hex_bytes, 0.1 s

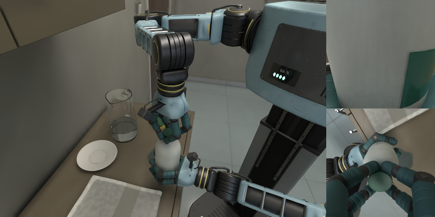R 20 339 342, 0 100 0, -75 0 67, 2, tips 19 -9 128, 19 8 129, -19 11 130, -19 -12 130. L -20 474 357, -93 -1 36, 36 0 93, 17, tips 19 17 127, 19 -17 127, -19 -18 127, -19 16 127. Camera 582, 1 60 80, 100 -1 0

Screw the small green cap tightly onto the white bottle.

800800800801801A29FFF800800800800800800800800800800800800800800800800800800FA5800800800800800800800800800800800800
